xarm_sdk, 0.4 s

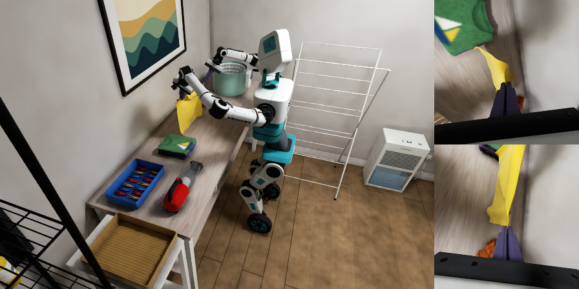R 585 -158 255, 40 37 -84, 90 -1 43, 2. L 585 208 316, 36 -37 -86, 90 -9 42, 2. Base. Camera -154 1512 1111, 28 -73 -62, -93 -36 0
right.set_servo_cartesian([585.4, -157.8, 254.6, 152.9, -19.9, 99.5])
right.set_gripper_position(16)
left.set_servo_cartesian([585.2, 207.6, 315.9, 153.9, 17.7, 75.6])
left.set_gripper_position(16)
base.move(0.0, 0.0, 0.0)

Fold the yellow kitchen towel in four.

right.set_servo_cartesian([584.8, -161.4, 253.6, 152.8, -19.9, 99.5])
right.set_gripper_position(14)
left.set_servo_cartesian([584.6, 204.0, 315.9, 153.8, 17.6, 75.6])
left.set_gripper_position(14)
base.move(-0.1, 0.0, 0.0)
